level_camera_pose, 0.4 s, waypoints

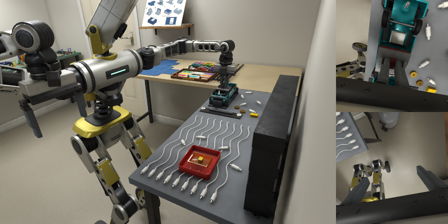R -289 252 483, 0 100 0, -63 0 -78, 110. L 279 420 1117, -2 100 2, 85 3 -52, 13. Base. Camera 510, -3 45 89, 100 7 0
R428563371500600500437500422110 L570605529498600502585503448013 B500500500

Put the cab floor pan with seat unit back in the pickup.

L569607529498600502585503448000
